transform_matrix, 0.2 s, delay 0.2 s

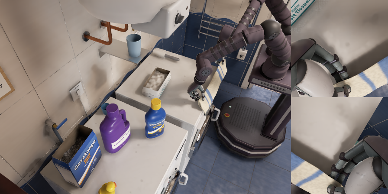R 407 199 899, -50 -1 -87, 87 0 -50, 3, tips 15 21 139, 23 39 139, 5 39 138, -9 36 58, -23 35 52. L 407 609 900, -51 0 -86, -86 0 51, 3, tips 15 -27 140, 23 -44 141, 6 -46 140, -9 -36 58, -23 -35 52. Camera 245 1578 1899, 34 -59 -73, -87 -50 0
right matrix: -0.001 0.865 -0.502 0.407 1.000 -0.002 -0.006 0.199 -0.006 -0.502 -0.865 0.899; gripper: 0.003; thumb: 0.015 0.021 0.139; index: 0.023 0.039 0.139; middle: 0.005 0.039 0.138; ring: -0.009 0.036 0.058; little: -0.023 0.035 0.052
left matrix: 0.003 -0.862 -0.507 0.407 -1.000 -0.003 0.001 0.609 -0.002 0.507 -0.862 0.900; gripper: 0.003; thumb: 0.015 -0.027 0.140; index: 0.023 -0.044 0.141; middle: 0.006 -0.046 0.140; ring: -0.009 -0.036 0.058; little: -0.023 -0.035 0.052

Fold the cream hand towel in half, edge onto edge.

right matrix: -0.001 0.866 -0.500 0.485 1.000 -0.002 -0.005 0.198 -0.005 -0.500 -0.866 0.880; gripper: 0.000; thumb: 0.018 0.047 0.132; index: 0.019 0.030 0.135; middle: 0.005 0.030 0.133
left matrix: 0.003 -0.863 -0.505 0.484 -1.000 -0.004 0.002 0.609 -0.004 0.505 -0.863 0.881; gripper: 0.000; thumb: 0.017 -0.056 0.130; index: 0.019 -0.031 0.134; middle: 0.005 -0.033 0.134
